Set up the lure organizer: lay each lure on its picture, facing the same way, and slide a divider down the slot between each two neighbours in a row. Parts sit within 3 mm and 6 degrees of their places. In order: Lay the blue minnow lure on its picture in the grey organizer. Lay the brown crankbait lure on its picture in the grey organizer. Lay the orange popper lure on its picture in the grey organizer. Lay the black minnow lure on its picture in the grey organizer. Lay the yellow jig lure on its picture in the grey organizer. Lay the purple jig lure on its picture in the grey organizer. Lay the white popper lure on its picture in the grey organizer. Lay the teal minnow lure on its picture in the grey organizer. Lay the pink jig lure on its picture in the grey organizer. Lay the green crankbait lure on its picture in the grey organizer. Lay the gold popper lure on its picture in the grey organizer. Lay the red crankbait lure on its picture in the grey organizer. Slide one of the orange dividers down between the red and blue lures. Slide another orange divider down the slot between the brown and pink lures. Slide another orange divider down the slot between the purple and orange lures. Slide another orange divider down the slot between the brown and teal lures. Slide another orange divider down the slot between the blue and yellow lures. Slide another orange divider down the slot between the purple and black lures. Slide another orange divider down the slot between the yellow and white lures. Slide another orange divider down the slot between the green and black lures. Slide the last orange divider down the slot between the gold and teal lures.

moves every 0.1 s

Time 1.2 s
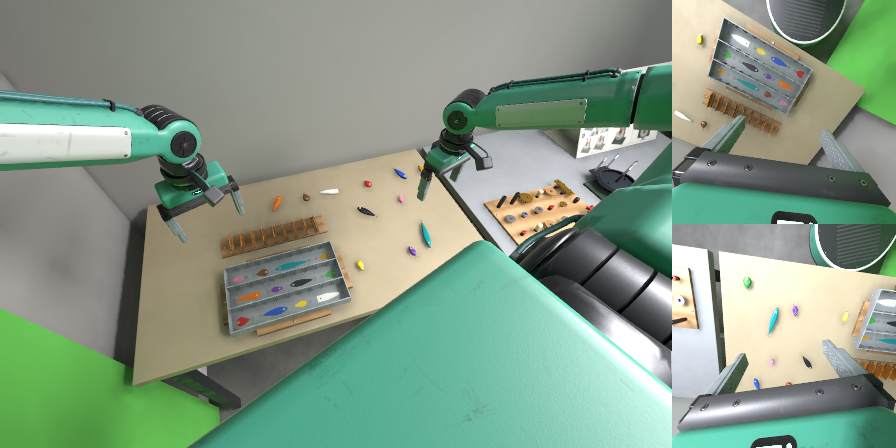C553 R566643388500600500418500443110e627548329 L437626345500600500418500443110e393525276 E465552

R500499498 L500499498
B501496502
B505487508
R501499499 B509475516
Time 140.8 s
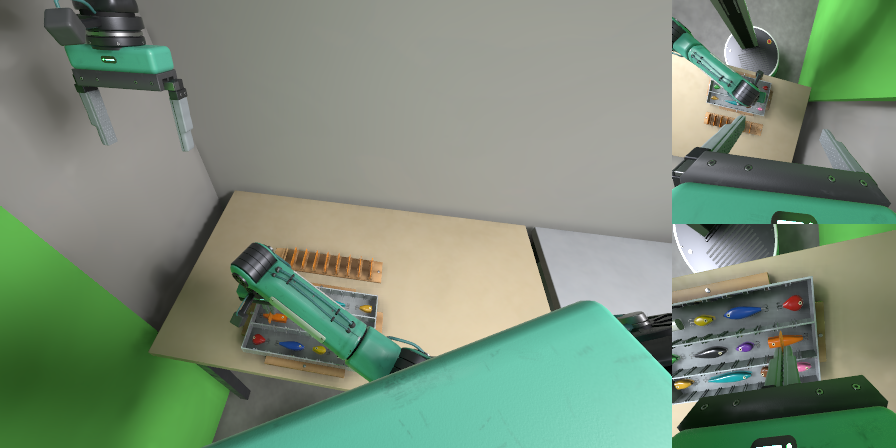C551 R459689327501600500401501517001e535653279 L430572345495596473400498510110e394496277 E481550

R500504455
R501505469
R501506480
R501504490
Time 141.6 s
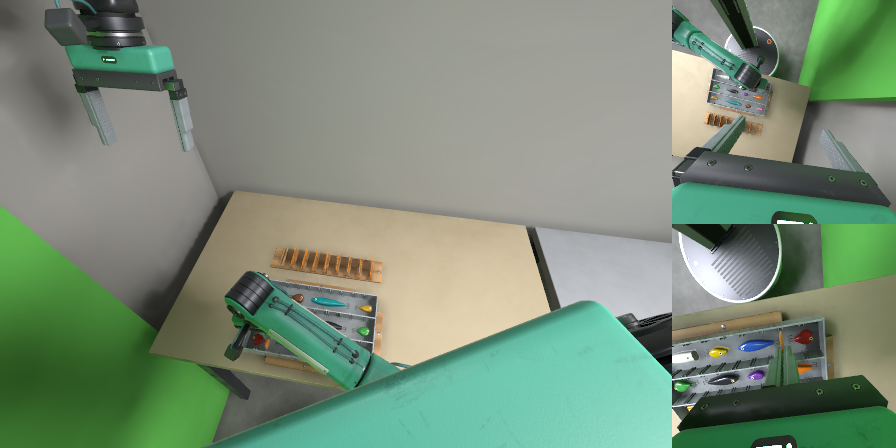C551 R459692315501600499401501517001e537656269 L430572345495596473400498510110e394496278 E481550

hold
hold
hold
R500501499
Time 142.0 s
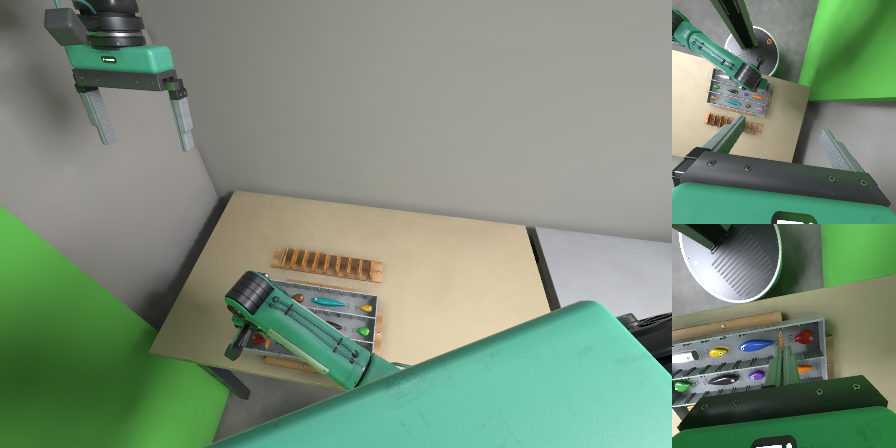C551 R459692315501600499401501517001e537656269 L430572345495596473400498510110e394496278 E481550

R500502498
R500503498
R501504498
R501504499
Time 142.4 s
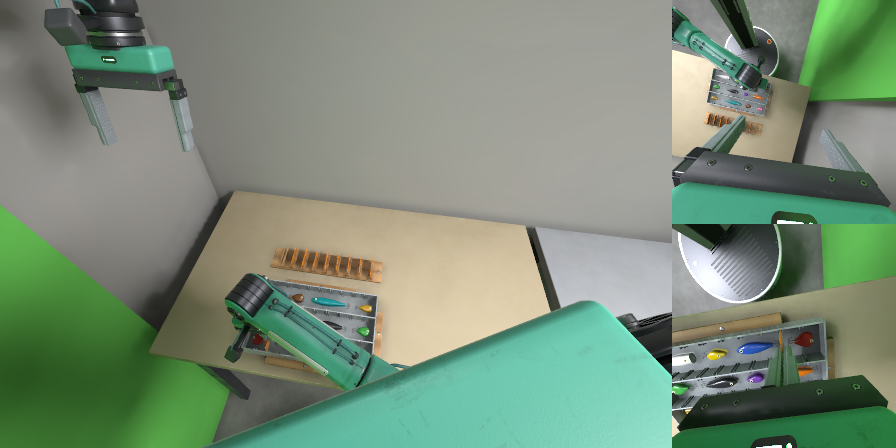C551 R459694315501600499401501517001e537656268 L430572345495596473400498510110e394496278 E481550

R501504499
hold
R501500499500500501500
hold
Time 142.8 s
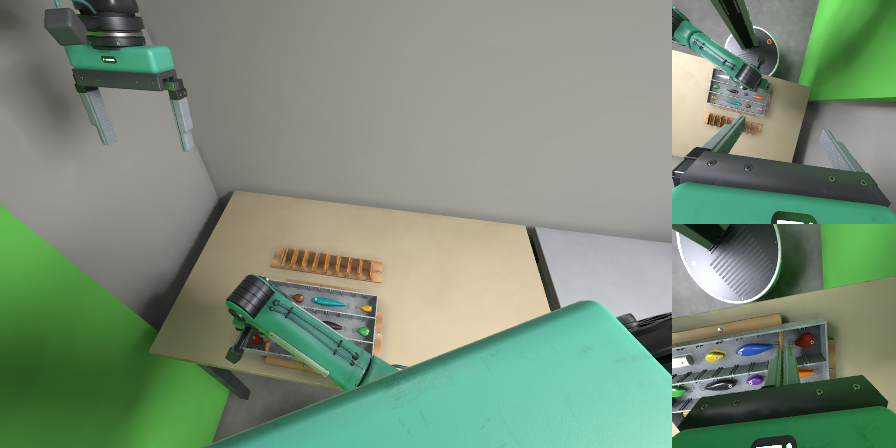C551 R459695315500600499401500517001e537656268 L430572345495596473400498510110e394496278 E481550

hold
R501503500
R501508500
R501510499
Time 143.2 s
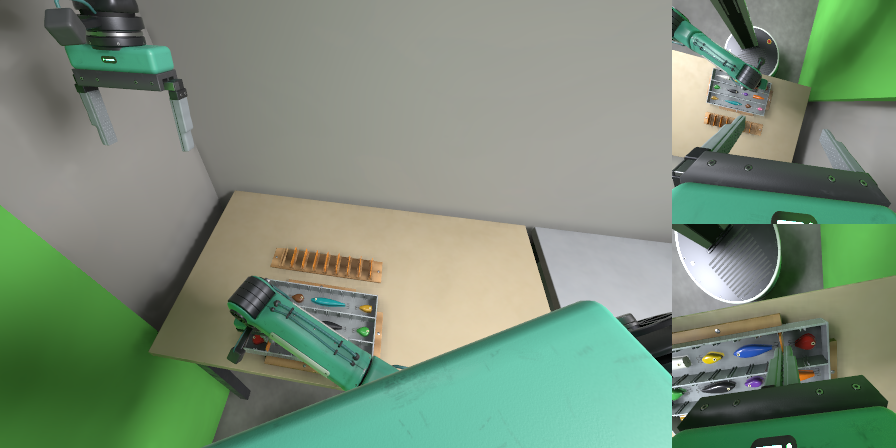C551 R459697315500600499401500517001e538656268 L430572345495596473400498510110e394496278 E481550

R501509499
R501507499
R500504499501500500514
hold
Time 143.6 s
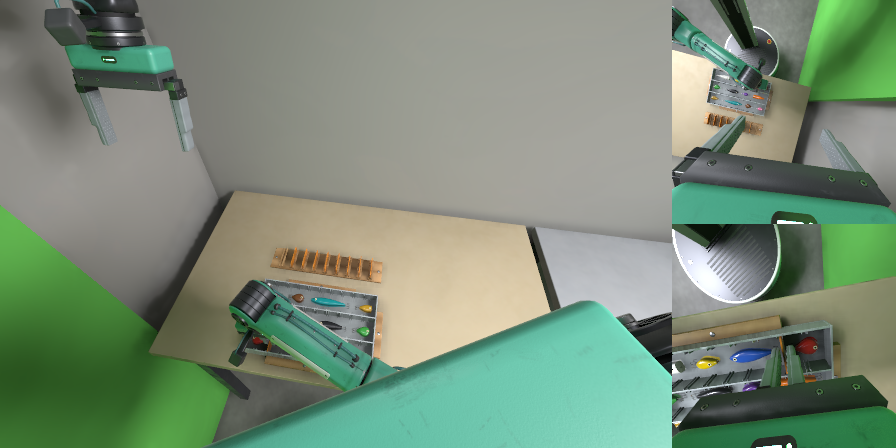C551 R459700315500600500401500517015e538656267 L430572345495596473400498510110e394496278 E481550

R501500499500500500500
hold
R501498500
R501494500
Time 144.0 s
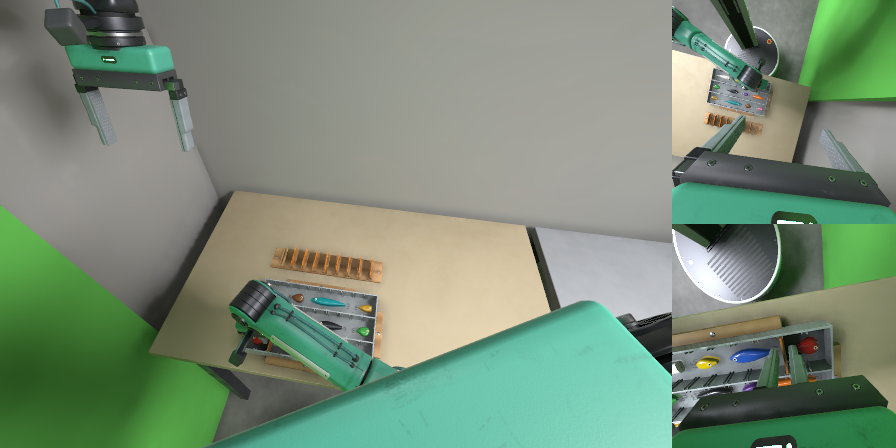C551 R459700315500600500401500517015e538656267 L430572345495596473400498510110e394496278 E481550

R501489500
R501485503e499498508
R502484509
R504489522
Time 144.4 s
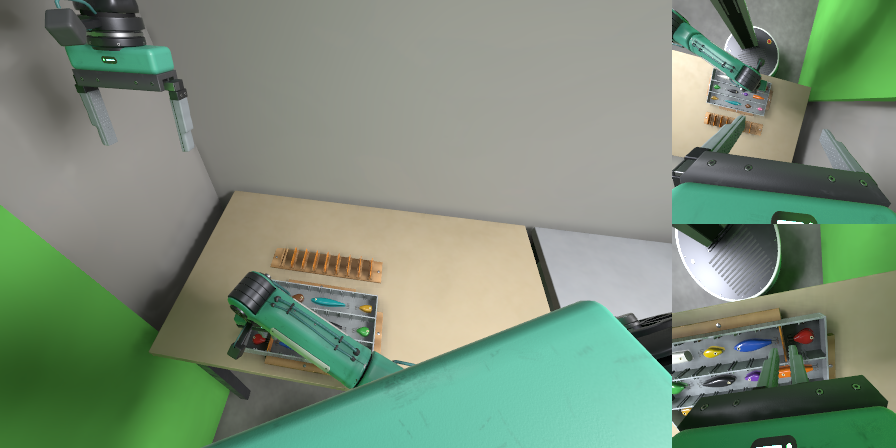C551 R459694318500600500401500517015e538656270 L430572345495596473400498510110e394496278 E481550

R506495534
R508498546
R509499554500500500503
R509499559
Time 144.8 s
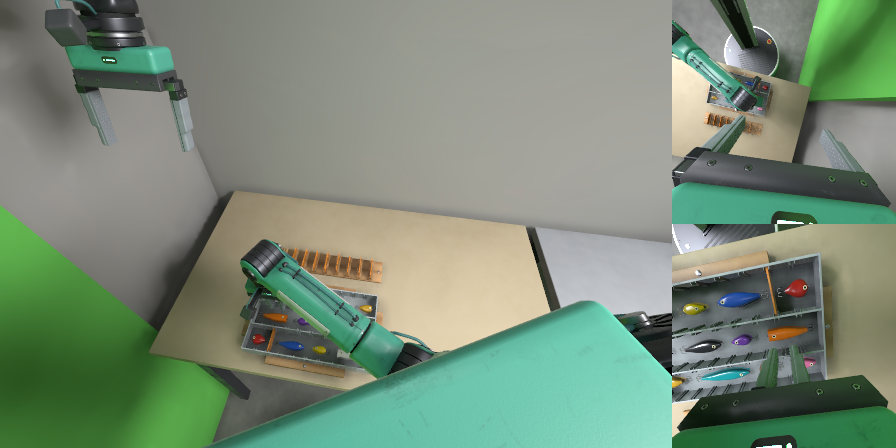C551 R463694339501600499401501517018e536653281 L430572345495596473400498510110e394496278 E481550

R510499561
R510499561
R510499559
R508499553
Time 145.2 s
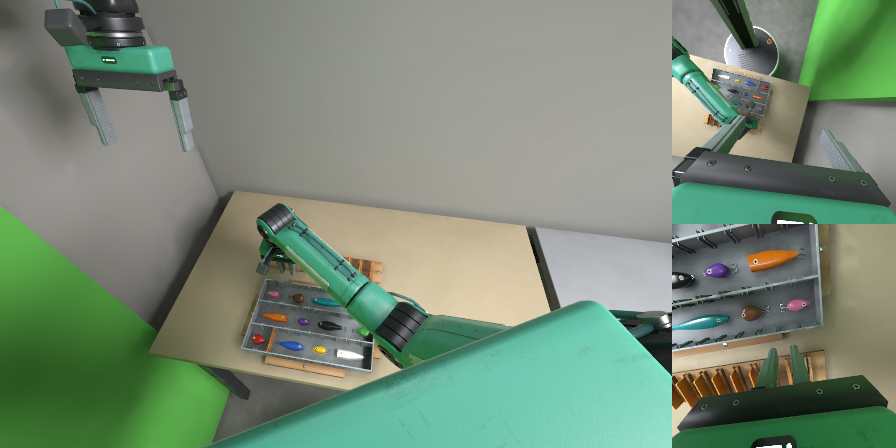C551 R467694364501600499401501517018e533645298 L430572345495596473400498510110e394496277 E481550

R507500545
R506502533
R504503520
R502501509
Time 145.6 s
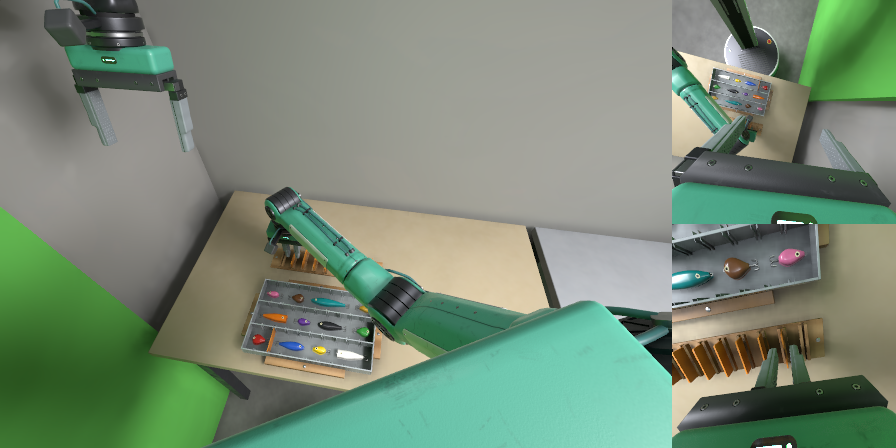C551 R469695377501600499401501517018e531638308 L430572345495596473400498510110e394496277 E481550

R501500502
hold
hold
hold
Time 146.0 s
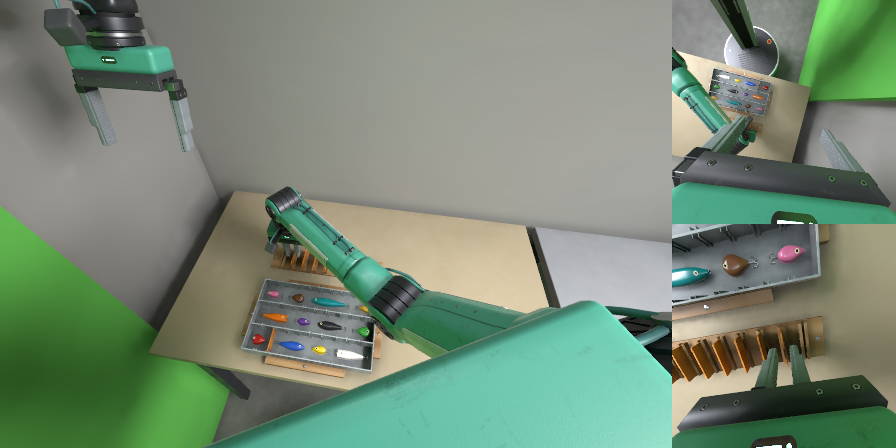C551 R469696378500600499401501517018e531638308 L430572345495596473400498510110e394496277 E481550

R501502499
R501505499500499500500
R500507499
R500507499
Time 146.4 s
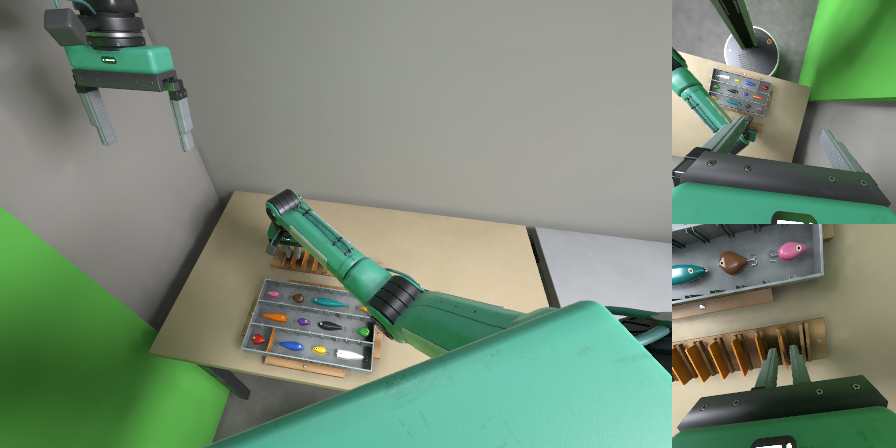C551 R469698378501600499401501516018e530638308 L430572345495596473400498510110e394496277 E481550

R501505499
R501503499
hold
hold
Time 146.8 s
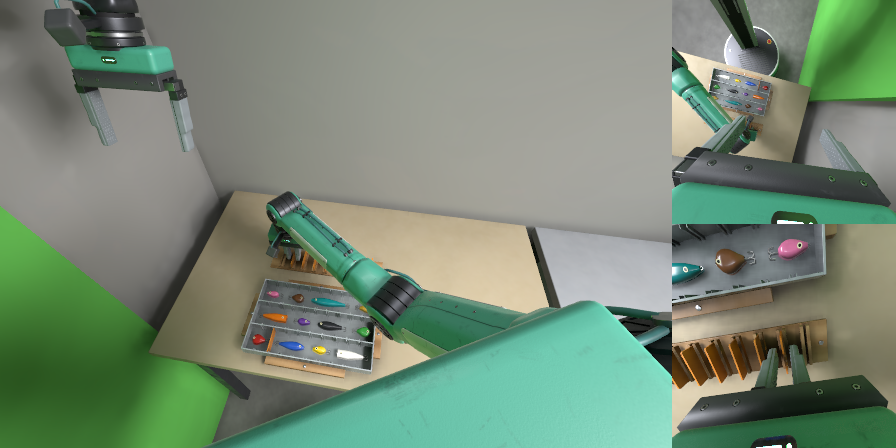C551 R469700378501600499401501516018e530638308 L430572345495596473400498510110e394496277 E481550

R500499499500500500482
hold
hold
hold
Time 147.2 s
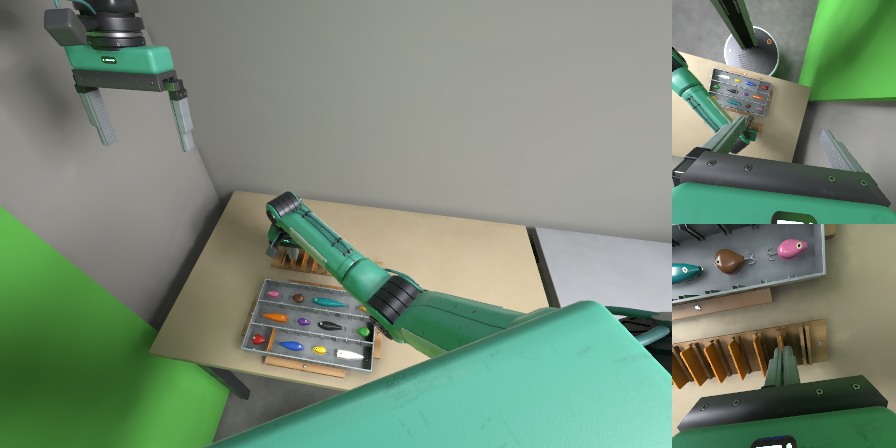C551 R469700378501600499401501516001e530638308 L430572345495596473400498510110e394496277 E481550

R501498499
R501492499e502498505
R501486499
R501480499
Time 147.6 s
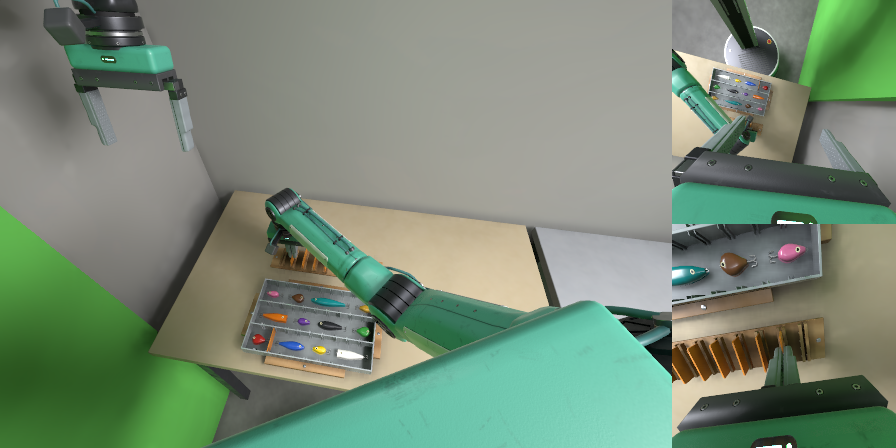C551 R469696377501600499401501516001e531638308 L430572345495596473400498510110e394496277 E481550

R501478496
R500482490
R499489483
R498495474
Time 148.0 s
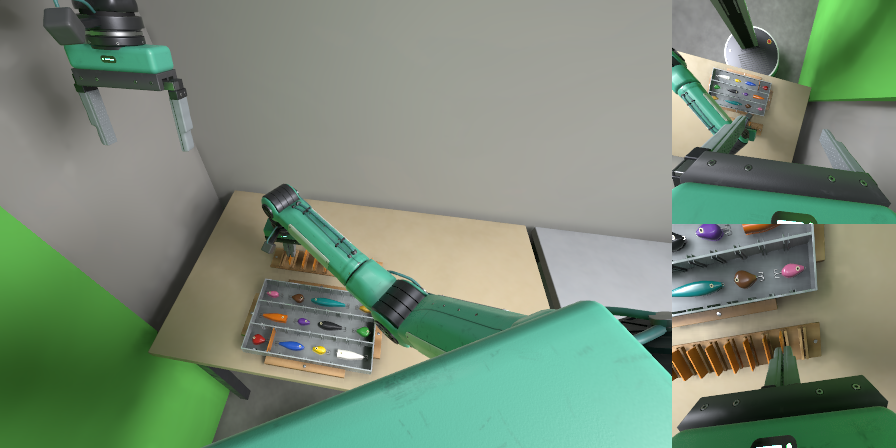C551 R468689373501600500401501516001e532640306 L430572345495596473400498510110e394496277 E481550

R497497466
R496499461
R496500460500501500500
R496502462
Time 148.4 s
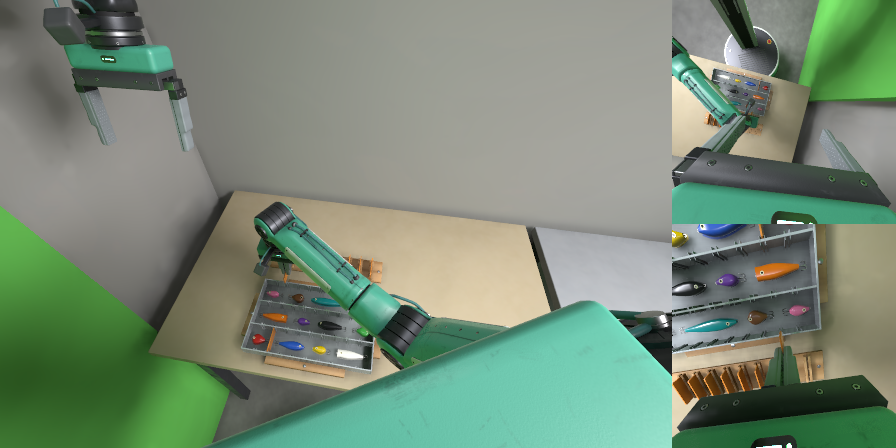C551 R466689357500600500401501517001e535646297 L430572345495596473400498510110e394496277 E481550

R497503465
R498505475
R498505483
R499503492
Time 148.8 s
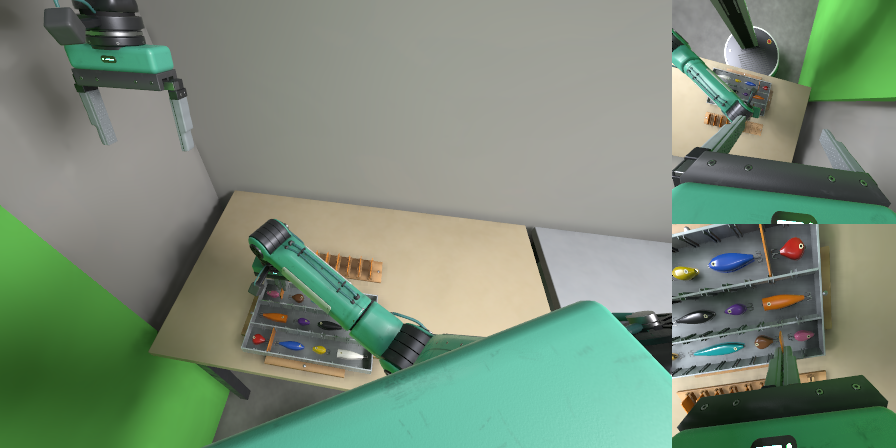C551 R465692347501600500401501517001e536650289 L430572345495596473400498510110e394496278 E481550

R501502497
R501501499
hold
hold
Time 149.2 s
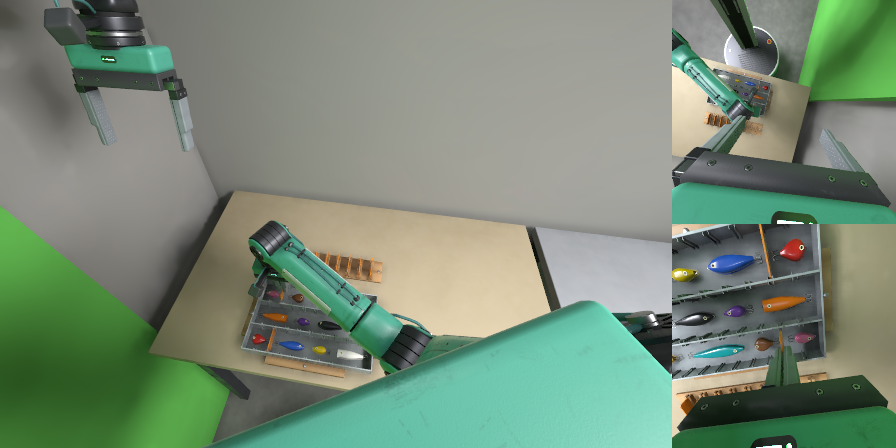C551 R465692347501600499401501517001e536650288 L430572345495596473400498510110e394496277 E481550

hold
hold
hold
hold
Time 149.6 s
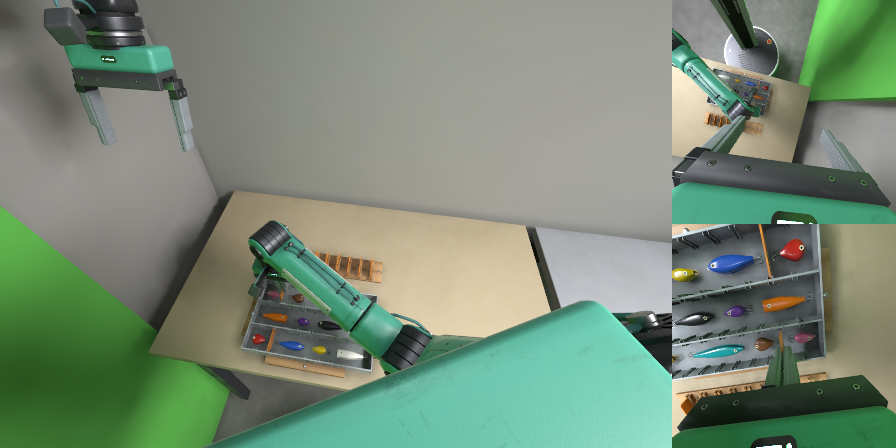C551 R465692347501600499401501517001e536650289 L430572345495596473400498510110e394496277 E481550

R501500500
R501501501
R501503501
R501504500
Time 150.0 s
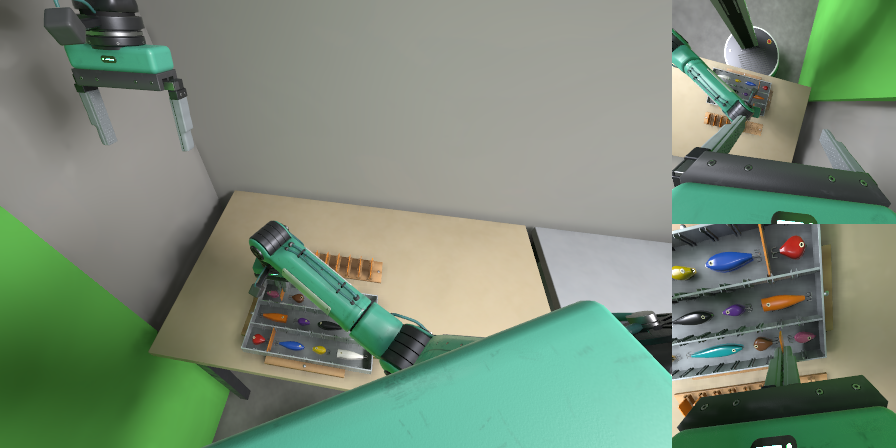C551 R465693348501600499401501517001e536650289 L430572345495596473400498510110e394496277 E481550

R501504499
R501504499
hold
hold
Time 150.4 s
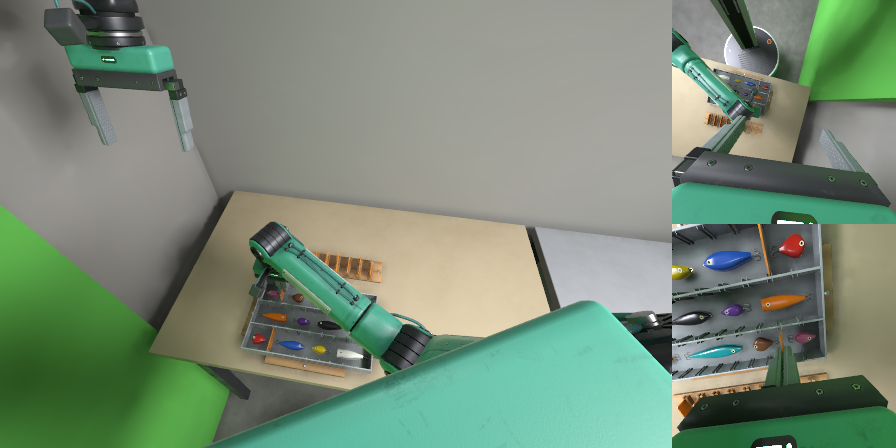C551 R465694348500600500401500517001e535650289 L430572345495596473400498510110e394496278 E481550

hold
R501501499
R501498499
R501496499
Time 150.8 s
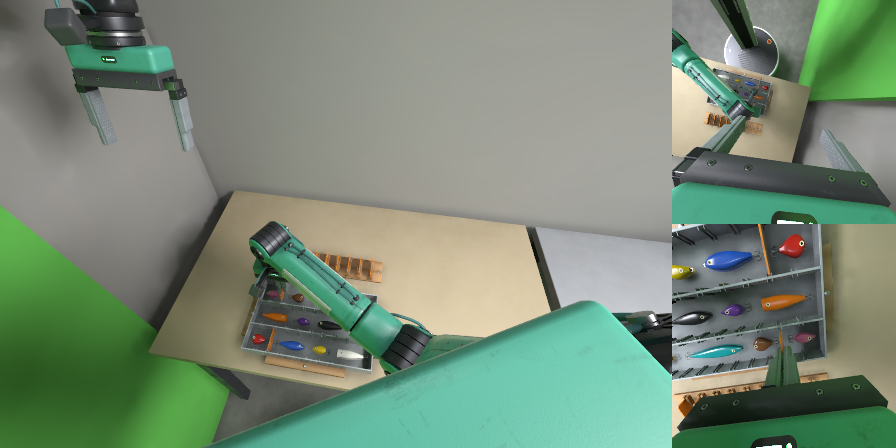C551 R465693348501600500401501517001e536650289 L430572345495596473400498510110e394496278 E481550

R501495499
R501495498
hold
hold
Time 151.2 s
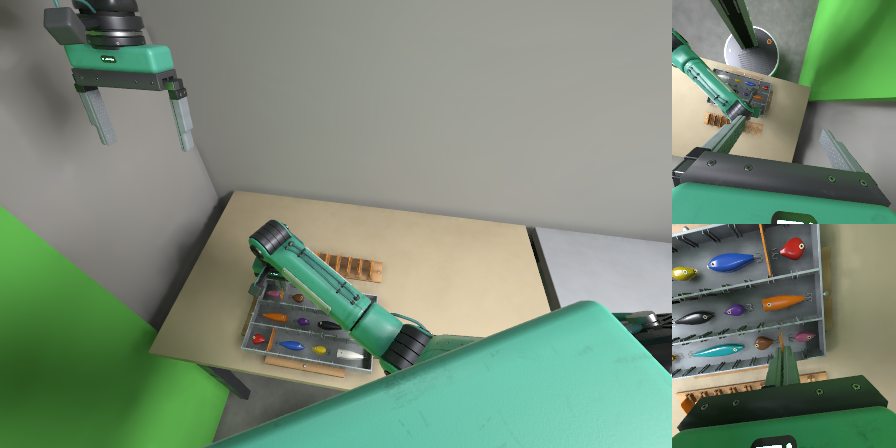C551 R465692348501600500401501517001e536650289 L430572345495596473400498510110e394496278 E481550

hold
hold
hold
hold
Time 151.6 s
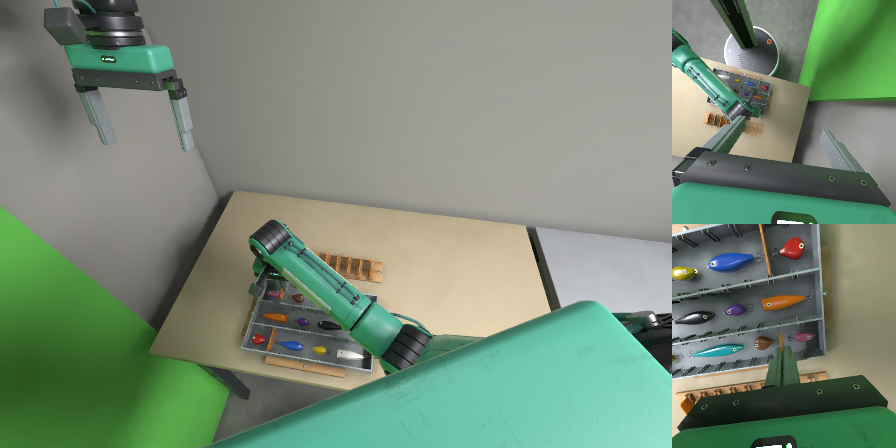C551 R465692347501600499401501517001e536650289 L430572345495596473400498510110e394496277 E481550

R500500498
R500502496
R500504497
R501504498
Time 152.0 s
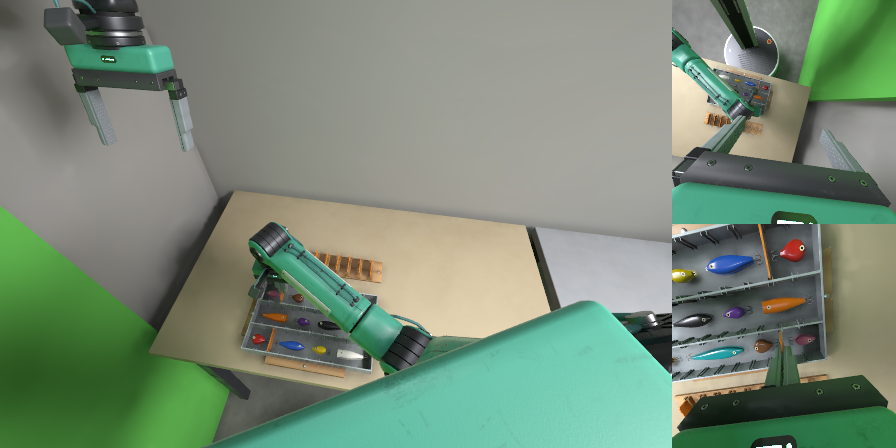C551 R465693347501600499401501517001e536650288 L430572345495596473400498510110e394496277 E481550

R501504499
R501504499
hold
hold
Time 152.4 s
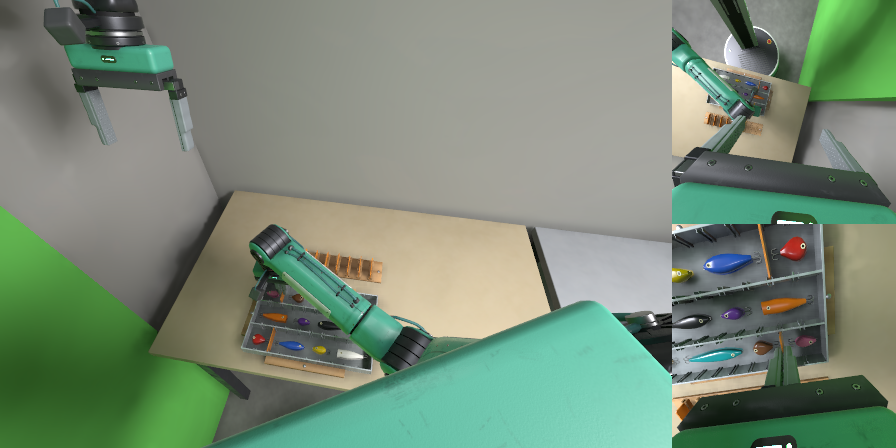C551 R465695347501600499401501517001e536650288 L430572345495596473400498510110e394496277 E481550

hold
R501503500
R501508500
R501510499
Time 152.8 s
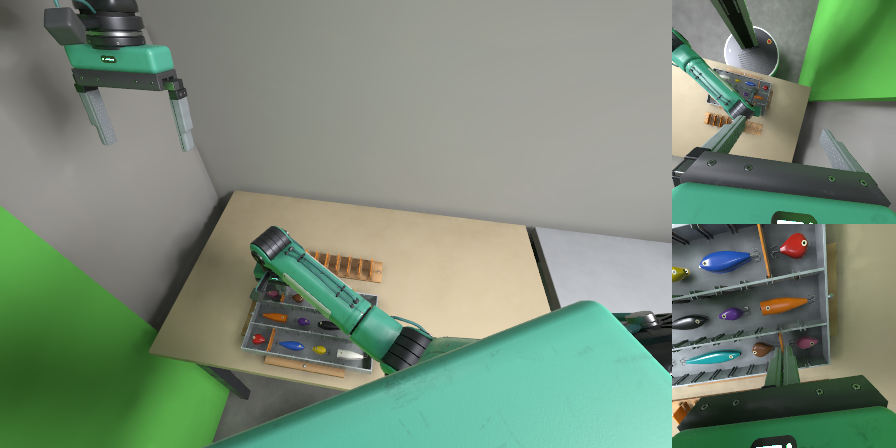C551 R465697347501600499401501517001e536650288 L430572345495596473400498510110e394496277 E481550

R500509499
R501506499
R501503499500500501514e502499504
R501501499
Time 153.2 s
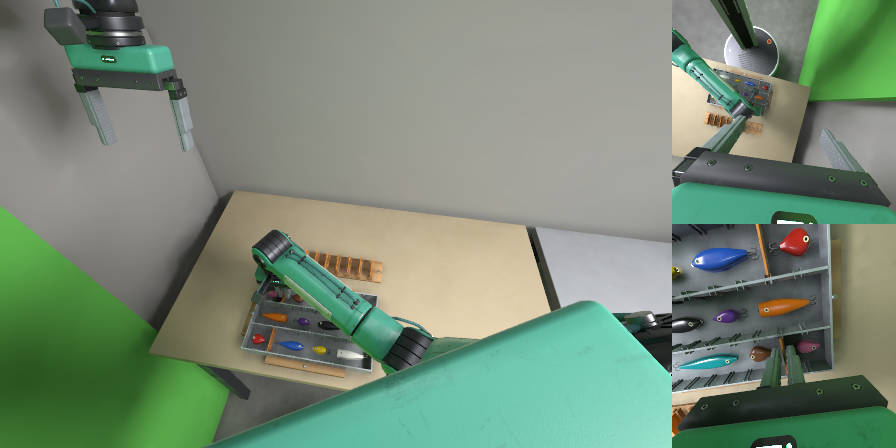C551 R465700347500600499401500517015e536650288 L430572345495596473400498510110e394496278 E481550

hold
hold
R500498499
R500494499
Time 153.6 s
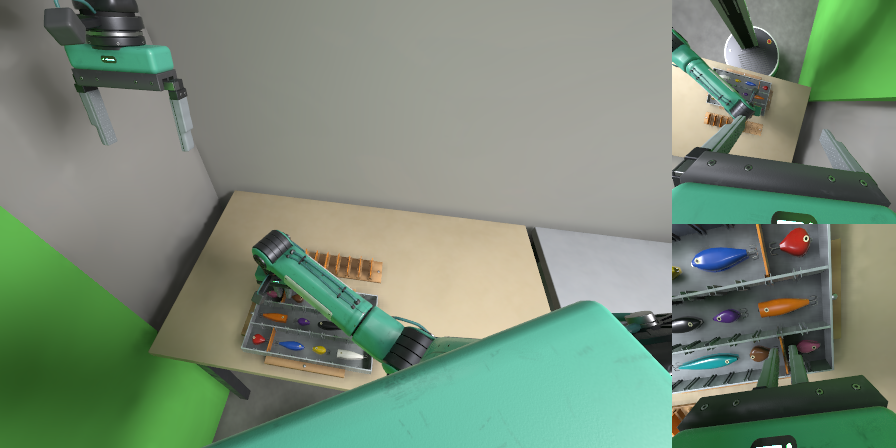C551 R465700347500600499401500517015e537650288 L430572345495596473400498510110e394496277 E481550

R501489500
R502485504
R505484508
R508489518
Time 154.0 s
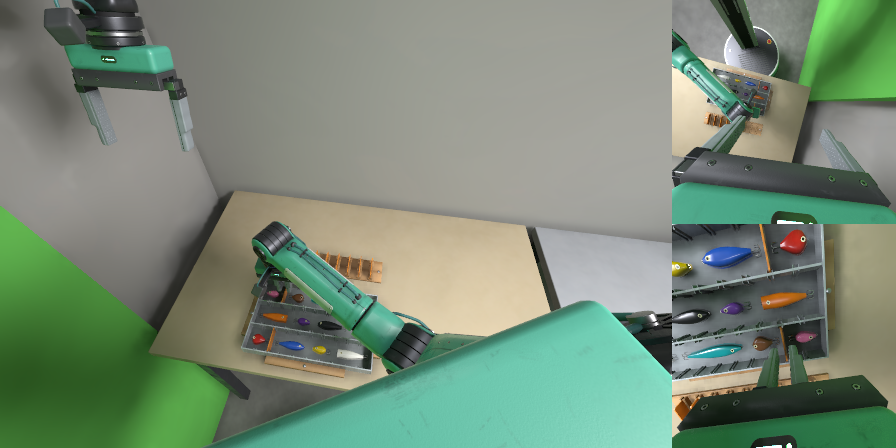C551 R466694349500600499401500517015e537650289 L430572345495596473400498510110e394496278 E481550

R513495527
R517498536500500499500
R518499542500500499503
R517500541
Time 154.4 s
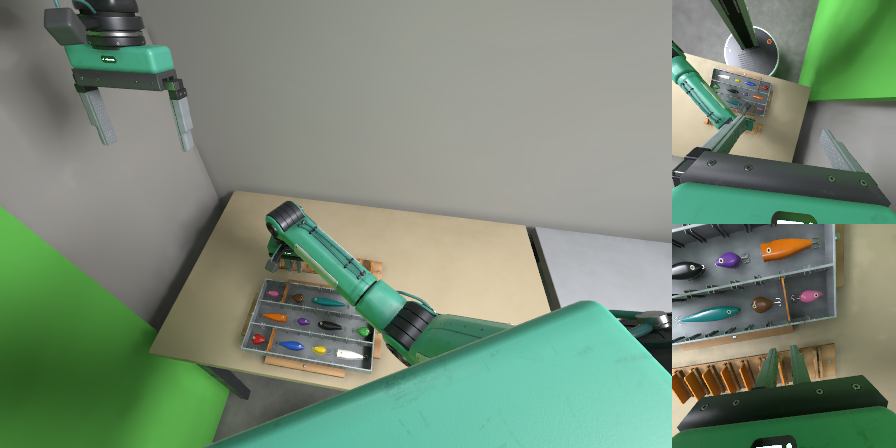C551 R472693365501600499401501517018e537646298 L430572345495596473400498510110e394496277 E481550

R516501536
R513502526
R508503516
R504502507
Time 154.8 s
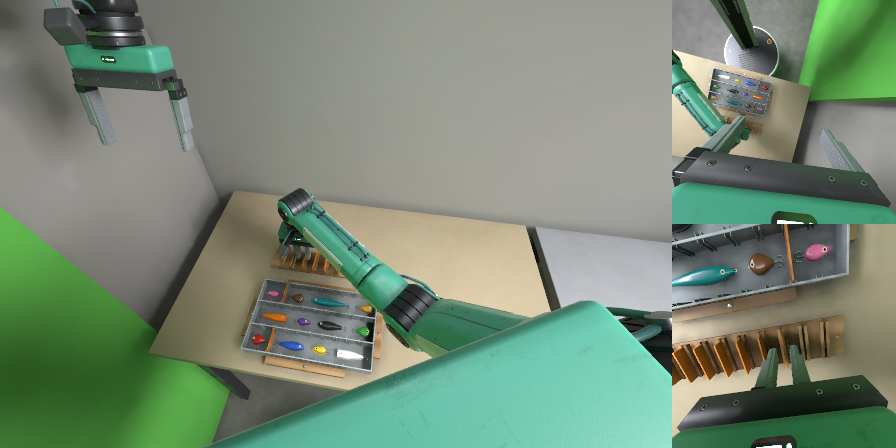C551 R477695375501600499401501517018e538642305 L430572345495596473400498510110e394496277 E481550

R501500502
hold
hold
R500502499
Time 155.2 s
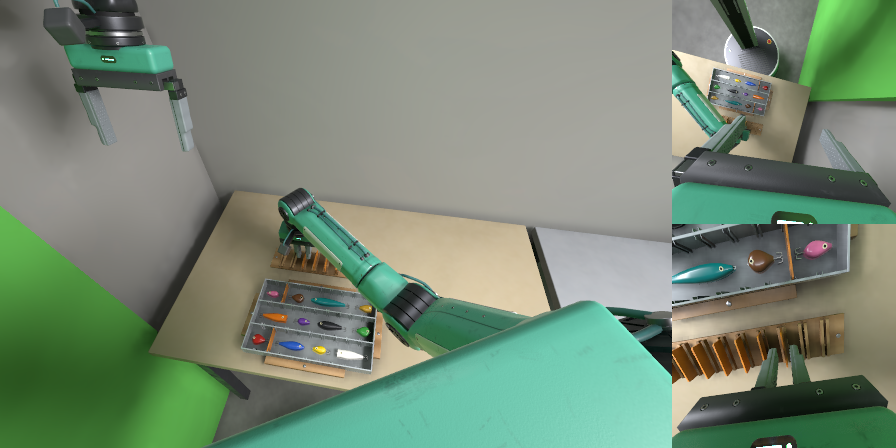C551 R477695376501600499401501517018e538642306 L430572345495596473400498510110e394496277 E481550

R500505499501499501500
R501507499
R501508499
R501506499
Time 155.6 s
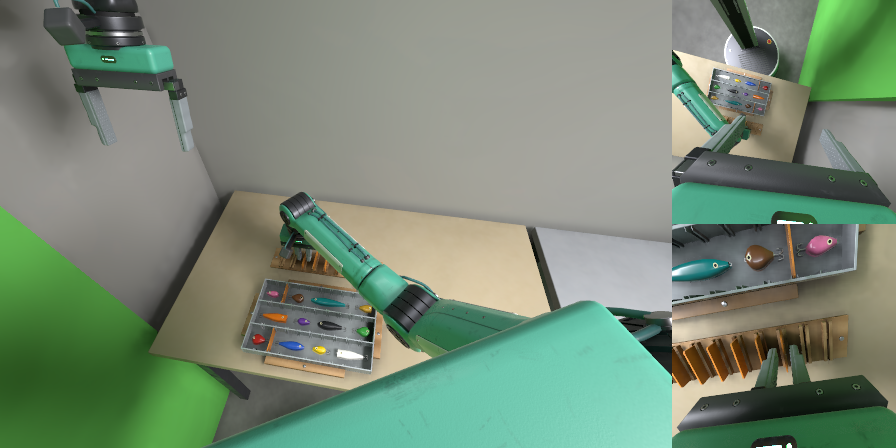C551 R477699376500600500401500516018e538642305 L430572345495596473400498510110e394496277 E481550

R500503499500500500482
hold
hold
hold
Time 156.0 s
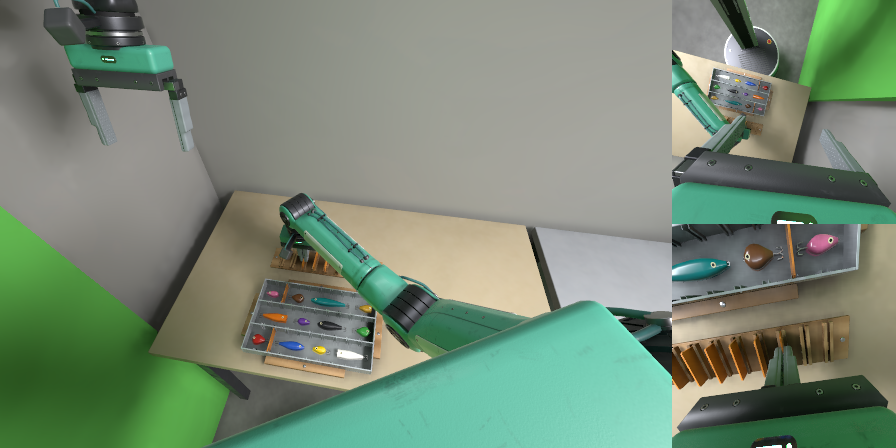C551 R477699376500600500401500516001e538642305 L430572345495596473400498510110e394496277 E481550

hold
R501493499
R501487499
R501480498
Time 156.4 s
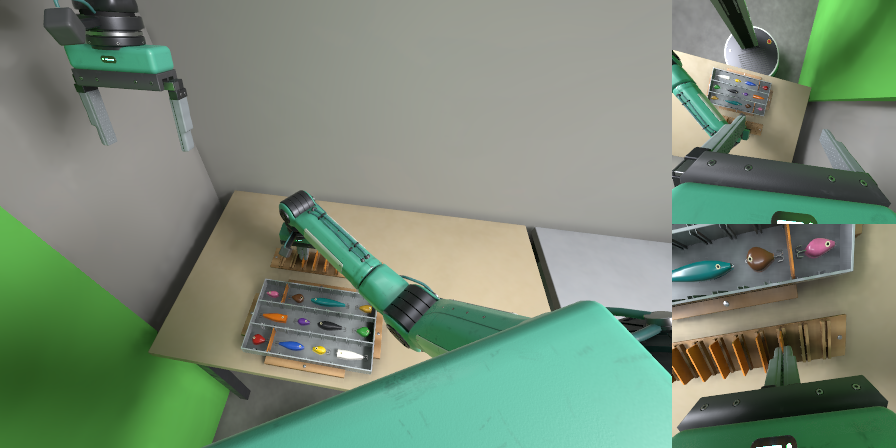C551 R477695376500600500401500516001e538642305 L430572345495596473400498510110e394496277 E481550

R500477495
R499482487
R497489477
R495495462
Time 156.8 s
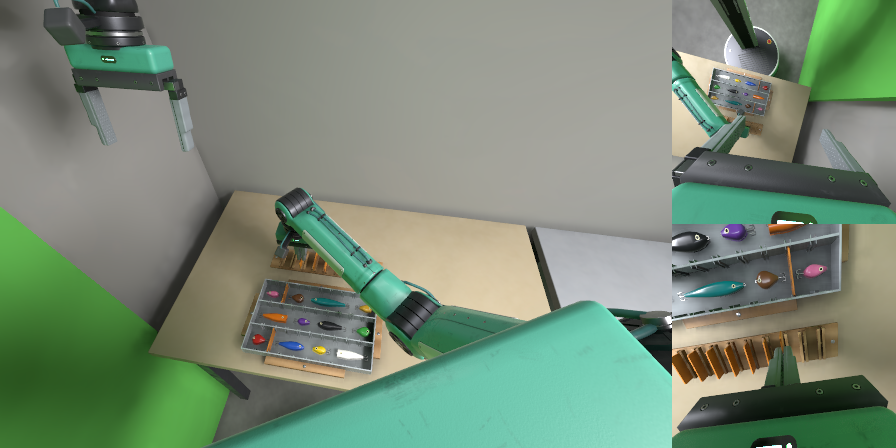C551 R476689369500600500401500516001e539644302 L430572345495596473400498510110e394496277 E481550

R493497449e506515473
R492499439499501499500e507517467
R492499436
R492502441
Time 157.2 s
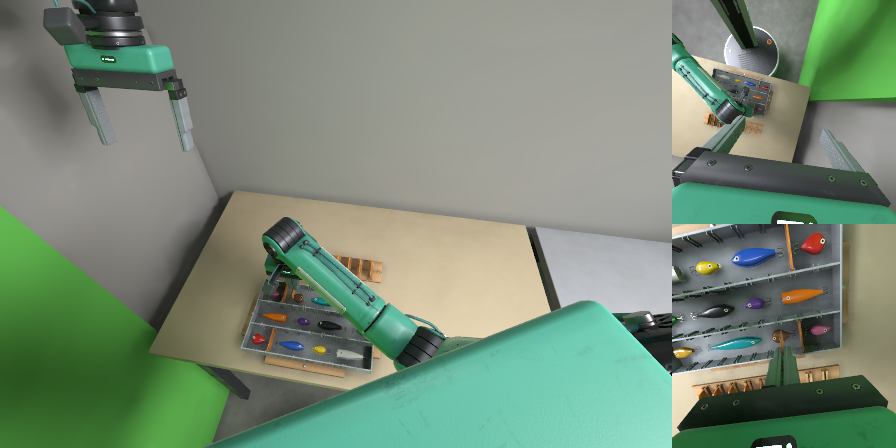C551 R472689344501600500401501517001e542651288 L430572345495596473400498510110e394496277 E481550

R493504449
R495505463
R497505477
R499504488
